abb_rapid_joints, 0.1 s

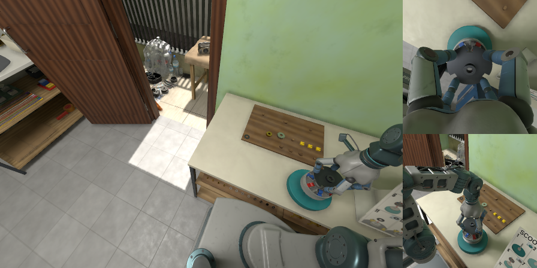R joints 71 -68 -7 130 1 57 98, 377 -176 972, 0 -1 -100, -21 -98 1, 82, tips 0 -51 157, 50 0 157, 0 50 157, -51 0 157. Torso joints 582. Base. Camera 4 192 1542, 51 23 -83, 41 -91 0
MoveAbsJ [71.5,-68.0,-6.8,129.6,0.6,57.0,98.4], vmax, fine, tool0;
g_MoveTo 82.3;
Set_thumb [0.0,-51.0,157.0];
Set_index [50.4,0.0,157.2];
Set_middle [0.0,50.3,157.3];
Set_ring [-50.9,0.0,157.3];
Set_torso [582.0];
Set_base [0.0,0.0,0.0];

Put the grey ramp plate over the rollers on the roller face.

MoveAbsJ [71.6,-67.6,-6.3,129.7,-0.2,56.6,98.9], vmax, fine, tool0;
g_MoveTo 67.3;
Set_thumb [0.0,-37.9,154.3];
Set_index [32.5,0.0,153.2];
Set_middle [0.0,33.4,153.3];
Set_ring [-32.9,0.0,153.3];
